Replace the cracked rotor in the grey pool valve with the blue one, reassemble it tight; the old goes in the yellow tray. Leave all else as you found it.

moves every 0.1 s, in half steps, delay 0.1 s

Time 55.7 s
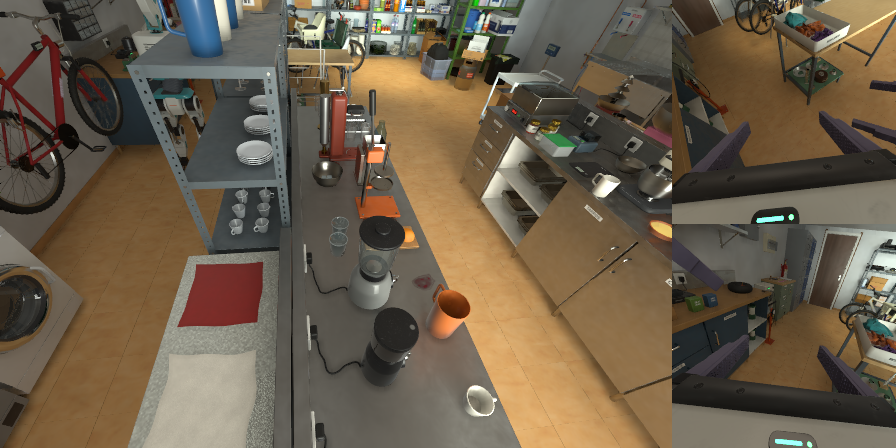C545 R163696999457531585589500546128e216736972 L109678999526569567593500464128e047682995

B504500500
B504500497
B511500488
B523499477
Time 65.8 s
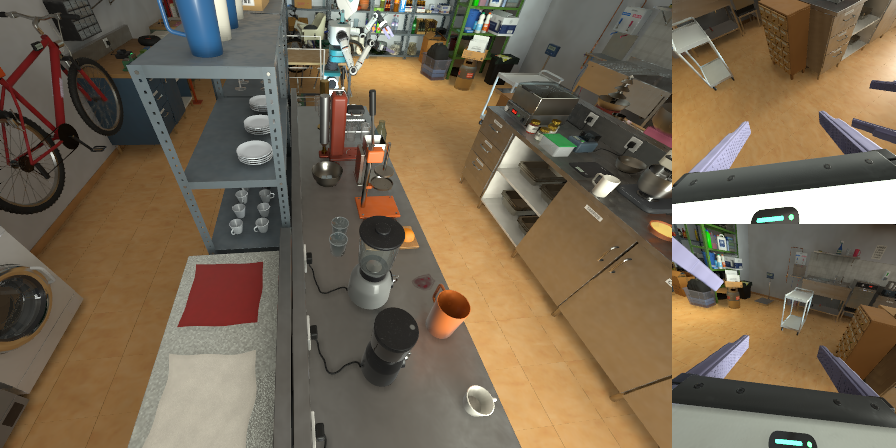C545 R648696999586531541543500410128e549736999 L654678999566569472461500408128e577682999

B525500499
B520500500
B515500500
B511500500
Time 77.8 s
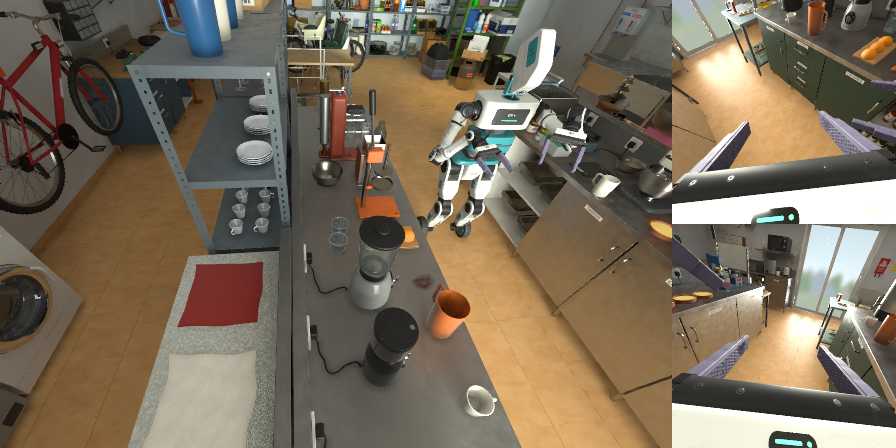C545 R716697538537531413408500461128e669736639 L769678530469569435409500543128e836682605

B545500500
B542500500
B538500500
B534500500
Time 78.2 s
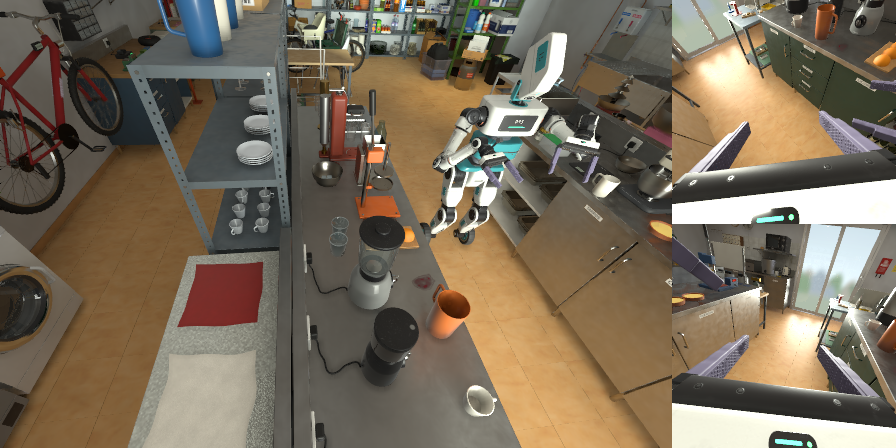C545 R717697518537531413408500461128e670736619 L770678510469569435409500543128e838682585

B531500500
B528500500
B525500500
B521499500
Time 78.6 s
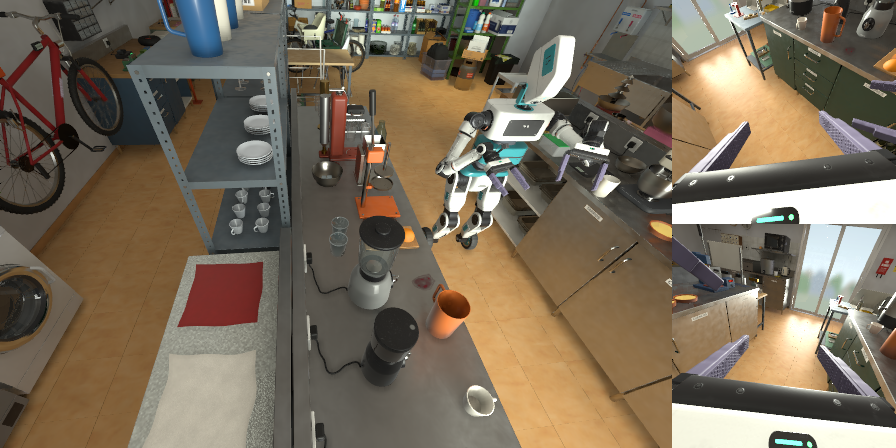C545 R718697506537531412408500461128e672736605 L771678498469569435409500543128e839682571

B517499500
B513500500
B510501499
B506500500
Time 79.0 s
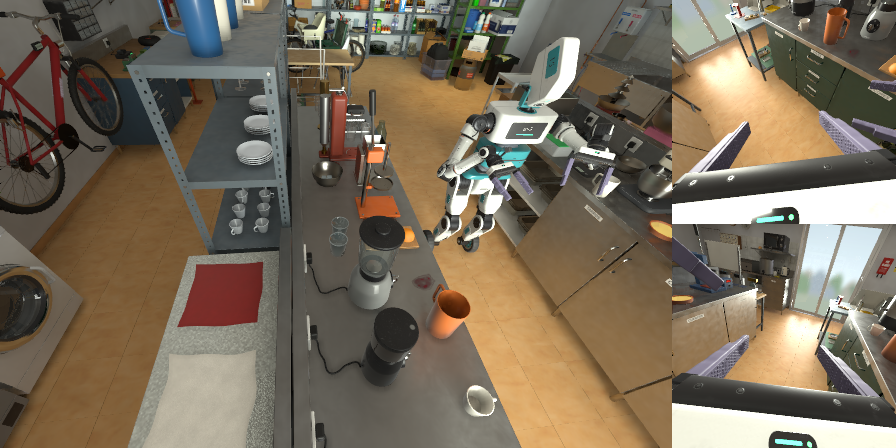C545 R719697498537531412408500461128e672736597 L772678490469569435410500543128e840682563

hold
B502500500
B505500500
B510500500
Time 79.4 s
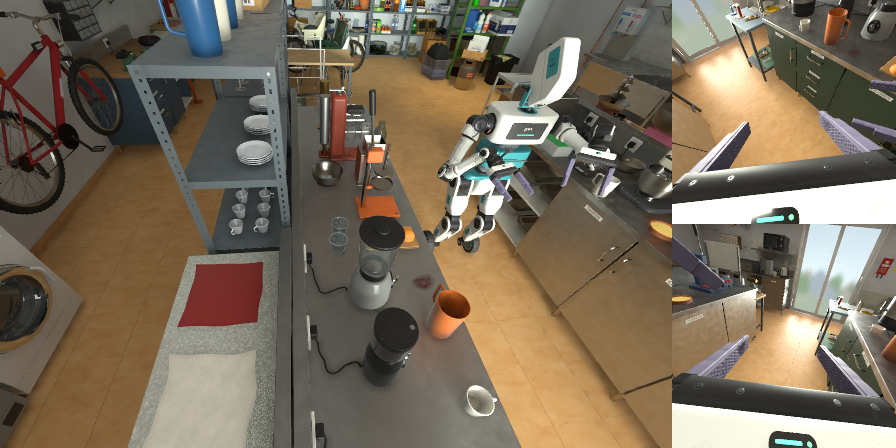C545 R719696497537531412408500461128e672736595 L772678489469569435410500543128e840682561

B514500500
B517500500
B520500500
B524500500
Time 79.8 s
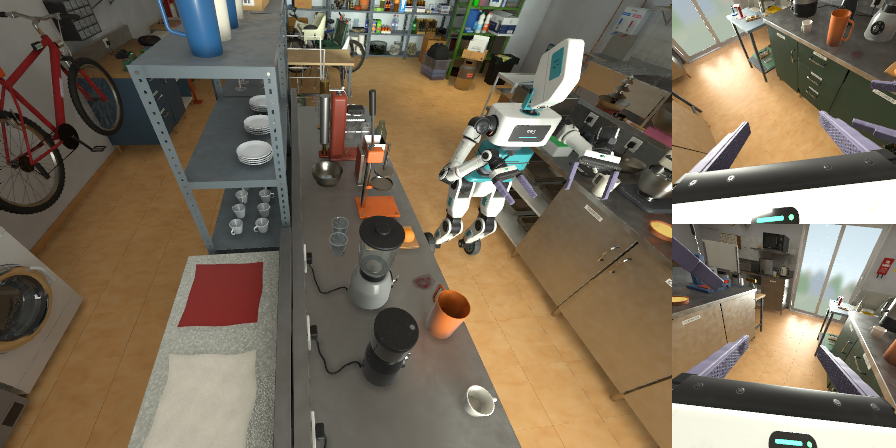C545 R719696490537531412408500461128e673736590 L772678482469569435409500543128e840682555

B528500500
B532500501
B535500501
B538500500
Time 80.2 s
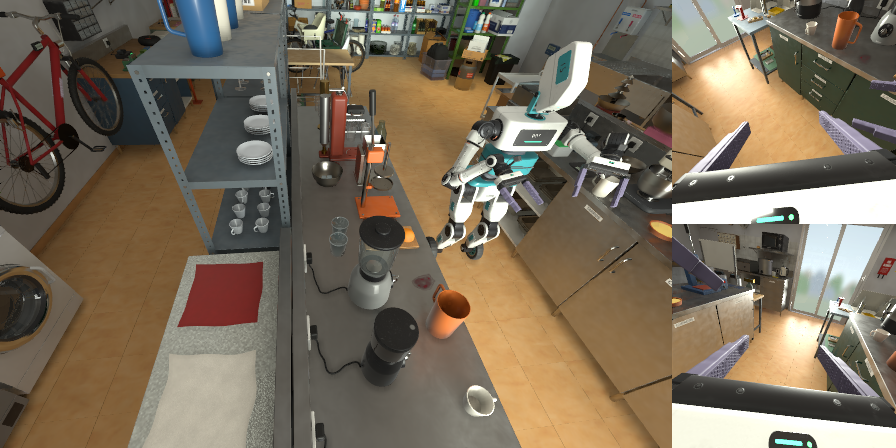C545 R721696477537531413408500461128e674736577 L774678469469569435409500542128e841682543

B541500500
B544500501
B547500501
B550500500
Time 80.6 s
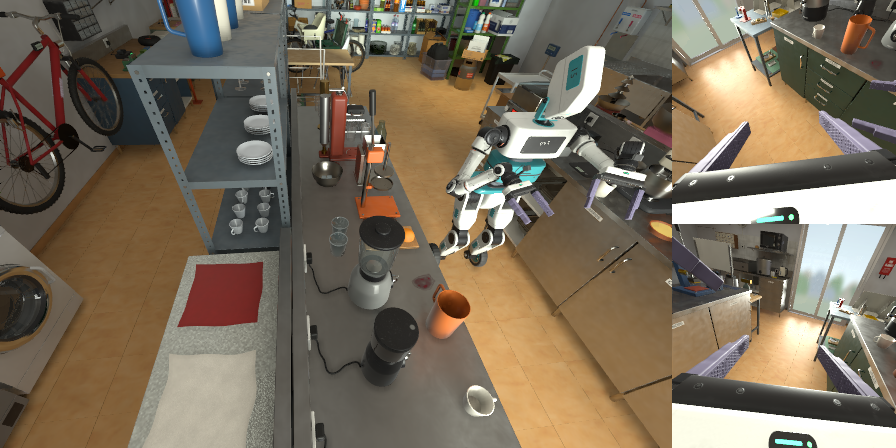C545 R723696458538531413408500460128e675736559 L776678450470569435409500542128e843682525

B553500500
B556500501
B558500501
B560500501
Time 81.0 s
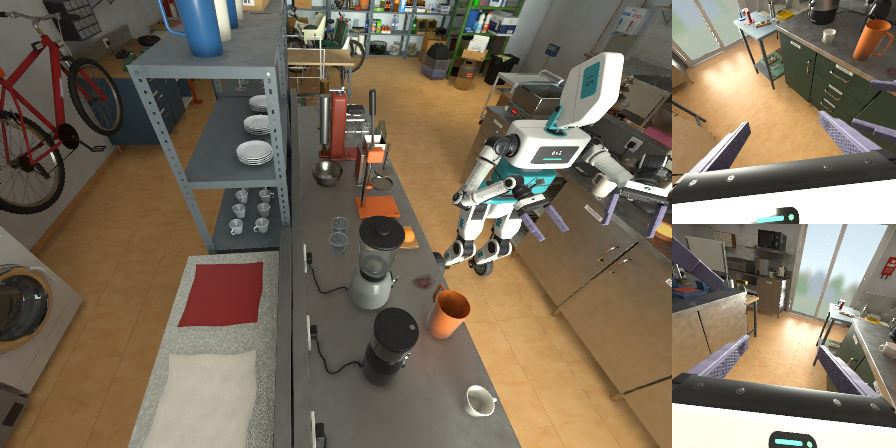C545 R725696434538531413408500460128e678736535 L778678426470569435409500542128e845682502

B562500501
B564500501
B566500501
B568500501
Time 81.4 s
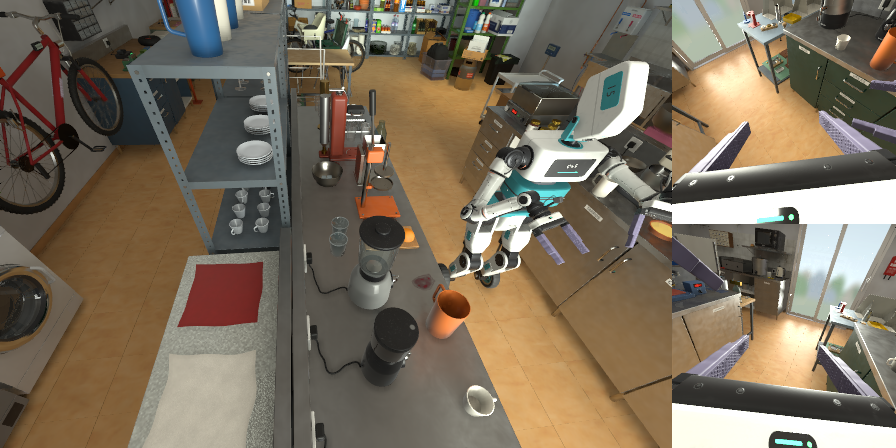C545 R728696405538531413408500460128e680736507 L781678398470569435409500542128e848682474

B569500500
B570500500
B571501501
B572501501
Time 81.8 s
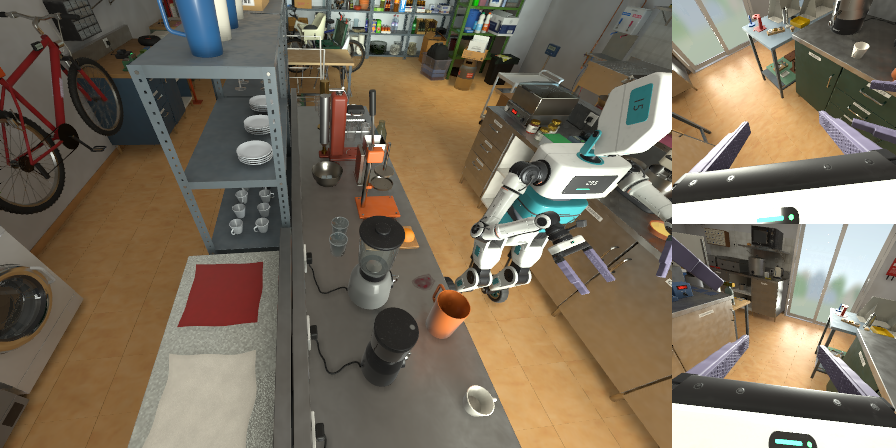C545 R731696374538531413408500460128e683736476 L784678366470569435409500542128e851682444

B573500501
B574500501
B574500501
B574500501
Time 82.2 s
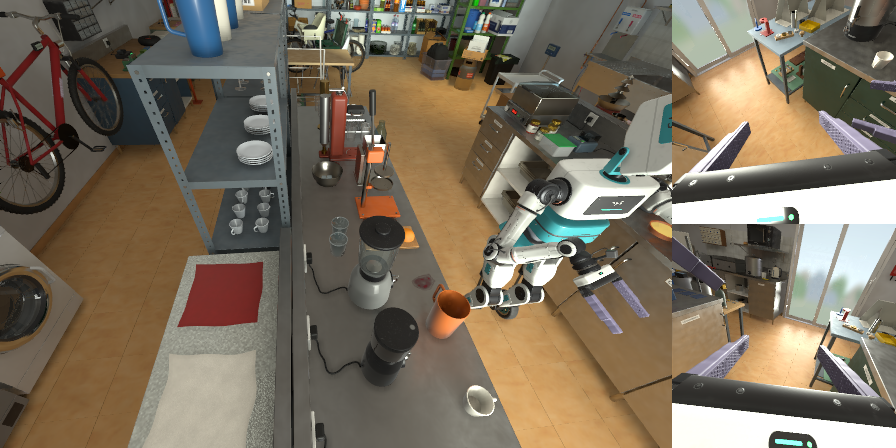C545 R735696341538531413409500460128e687736443 L788678334470569434409500541128e855682411

B574500501
B573500501
B572500501
B572500501
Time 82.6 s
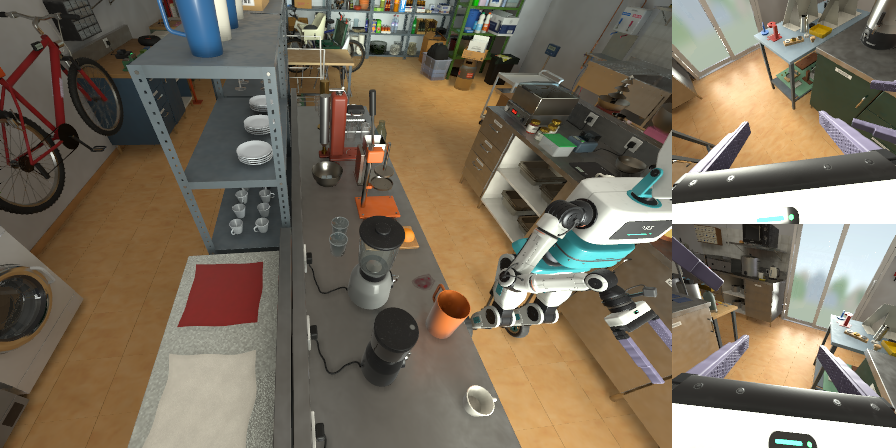C545 R739697308539531413409500459128e690736410 L792678301470569434409500541128e858682378

B572500501
B570500501
B569500501
B568500501
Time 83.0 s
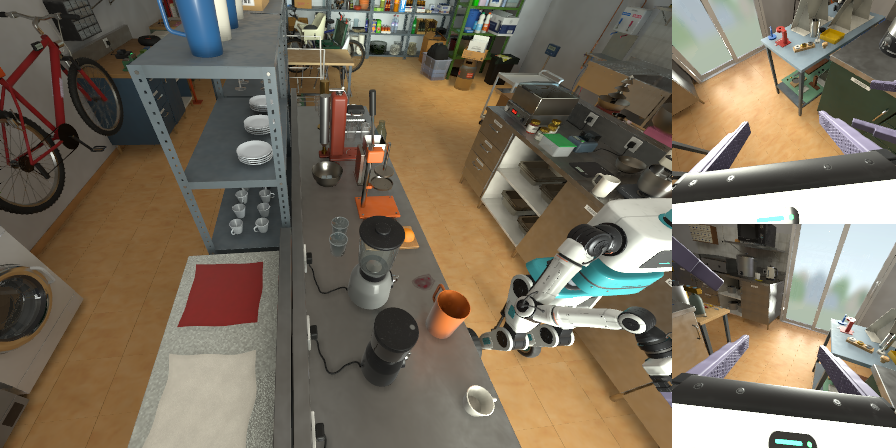C545 R742697276539531413409500459128e693736378 L795678269471569434409500541128e861682347

B566500500
B564500500
B562500501
B560500501
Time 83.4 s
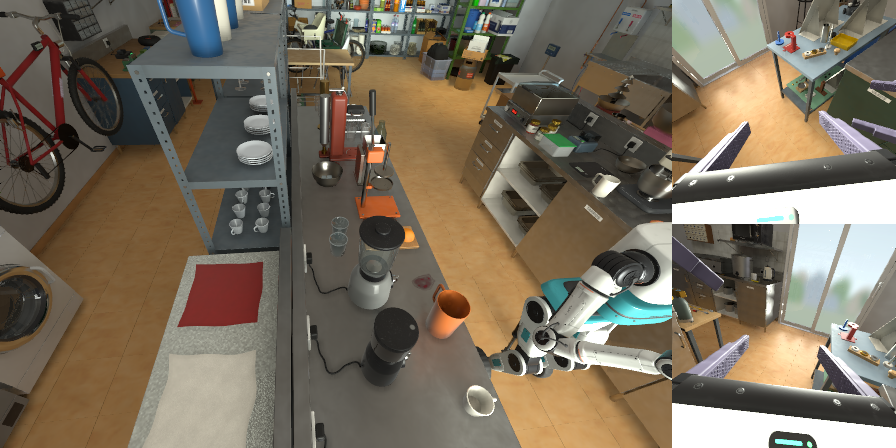C545 R746696247539531413409500459128e696736348 L799678240471569434409500541128e865682317

B557500501
B555500501
B553500501
B550500500
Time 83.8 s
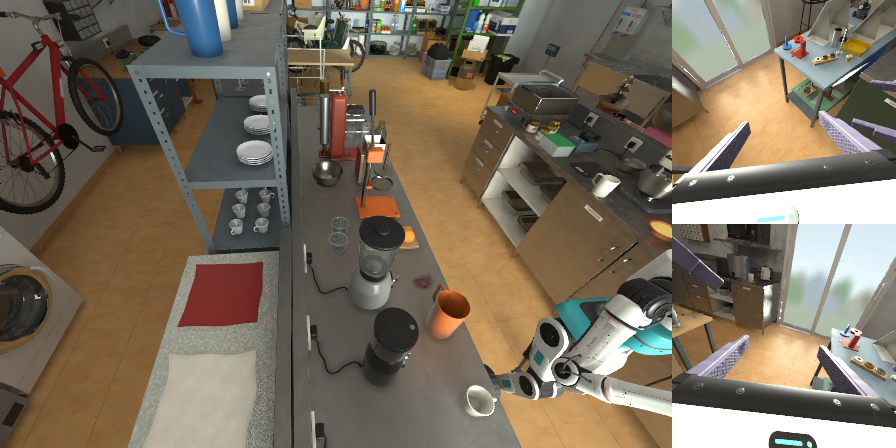C545 R749696221539531413409500459128e699736322 L802678214471569434409500540128e868682291

B547500500
B544500501
B541500501
B537500500
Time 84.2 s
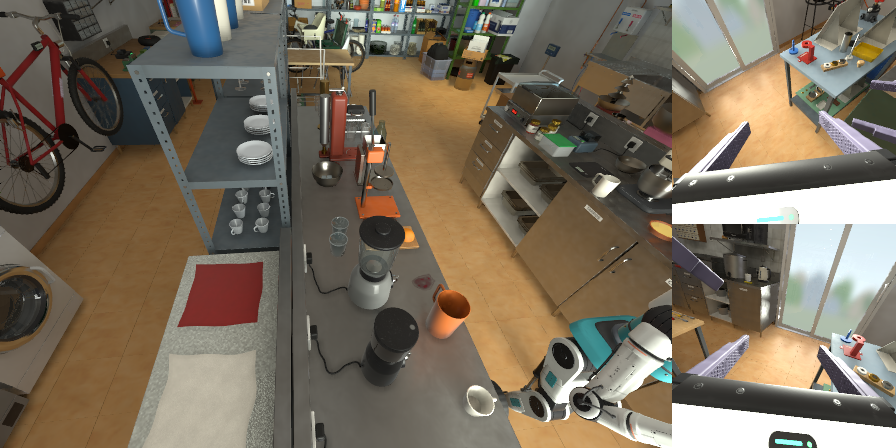C545 R751697200540531413409500458128e702736300 L804678194471569434408500540128e870682270

B534500500
B531500500
B528500501
B524500501
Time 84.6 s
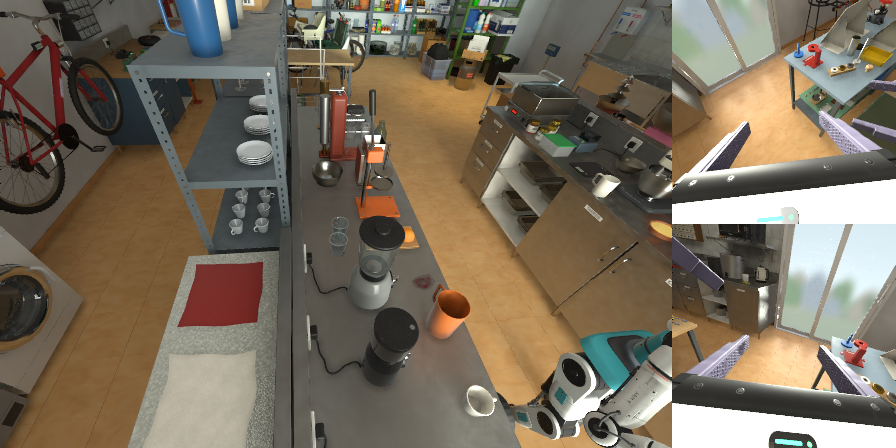C545 R753697186540531413409500458128e704736285 L806678179471569434408500540128e872682255

B520500500
B516500500
B513500500
B509500500
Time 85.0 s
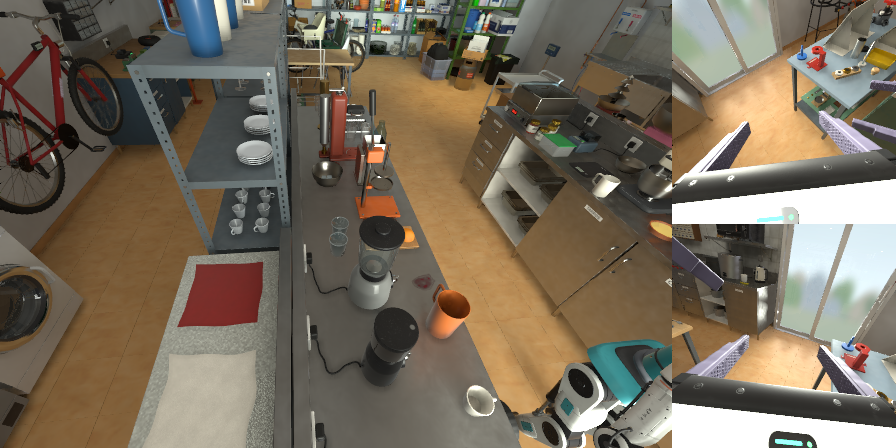C545 R754697177540531414409500458128e705736275 L807678170471569434408500540128e873682246

B505500500
hold
hold
hold
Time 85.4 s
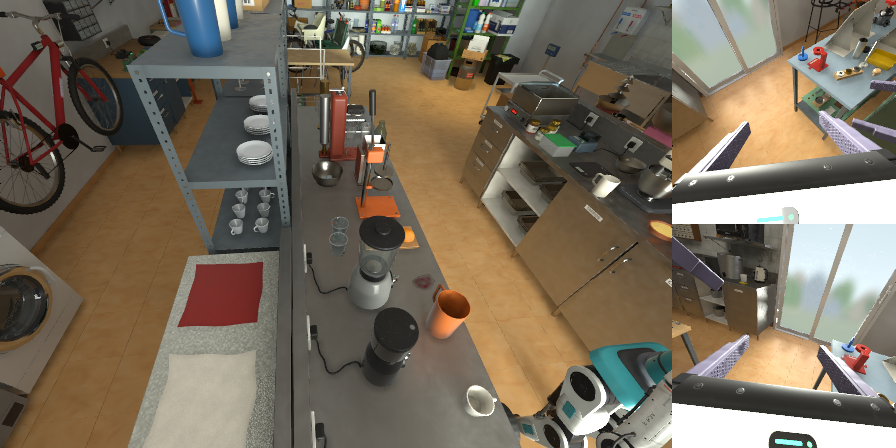C545 R754696175540531413409500458128e705736273 L807678169471569434408500540128e873682243

hold
R498484506506504502500
R493464515514508505500
R490444523522510508500
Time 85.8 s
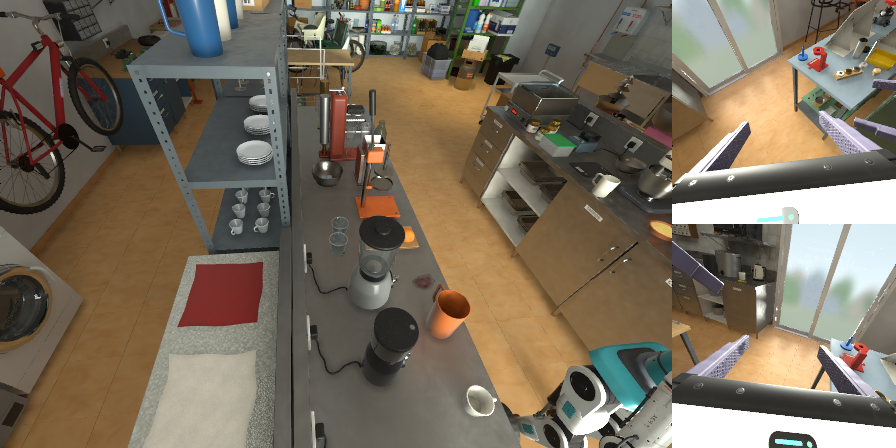C545 R754694176538534414408500460128e705735271 L807678169471569434408500540128e873682243

R488430529528512511500e472392388
R485426532531516511500e457362394
R484430531529516509500e462354416
R486444525522512508500e475382446
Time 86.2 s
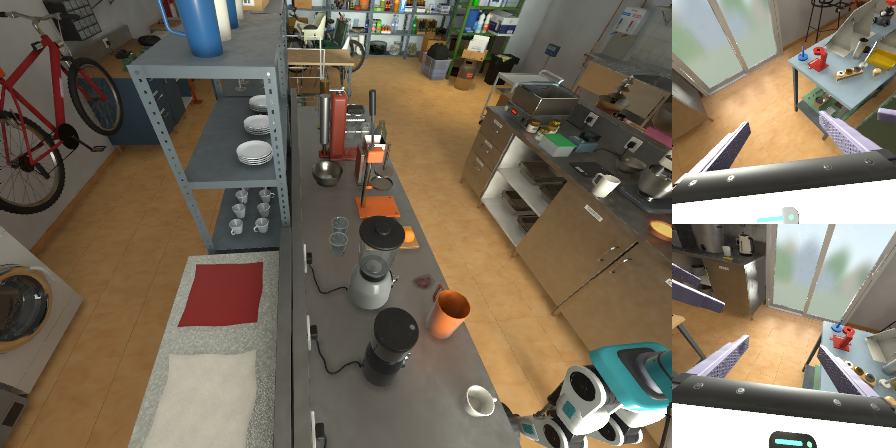C545 R751679183525553419405500470128e700713248 L807678169471569434408500540128e873682243

R490460518514508505500e488420471
R495478509e494460489
R499494502503500500500
hold
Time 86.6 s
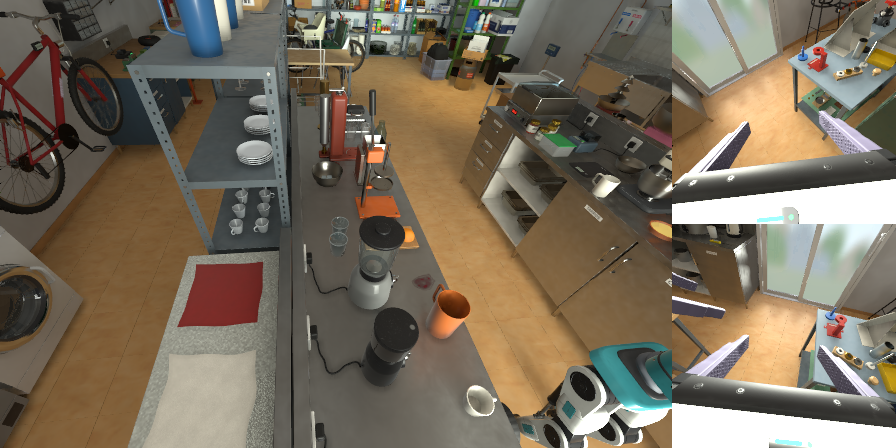C545 R749672186519562424403500475128e696694241 L807678169471569434408500540128e873682243

hold
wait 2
R502500501
hold
hold
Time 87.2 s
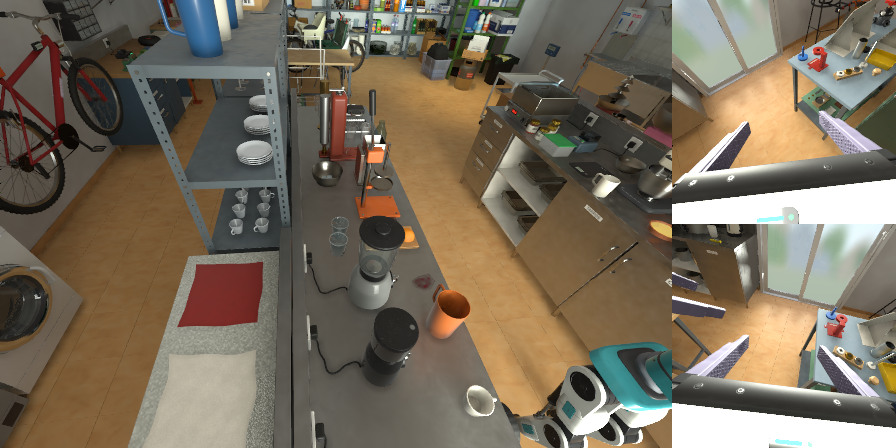C545 R749672186520562424403500475128e696694240 L807678169471569434408500540128e873682243

hold
B501500500
B504500500
R500500500 B508500500
B513500500
B518500500
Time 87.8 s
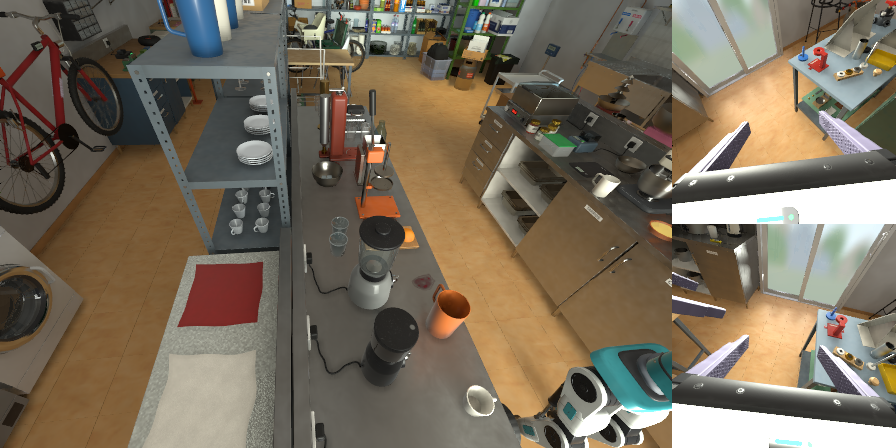C545 R750672185520562424403500475128e697694239 L808678167471569434408500540128e874682241

B522500500
B526500500
B530500500
B535500500
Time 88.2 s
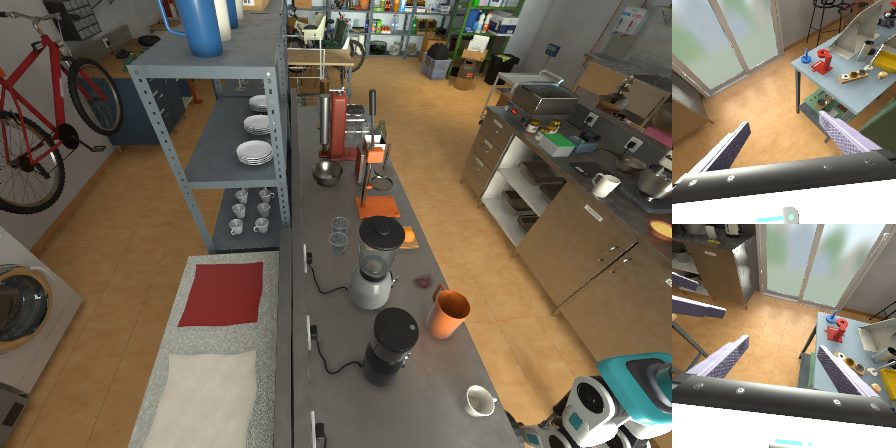C545 R751672175520562424403500475128e698694229 L809678158471569434408500540128e875682232

B539500500
B542500500
B545500500
B549500500
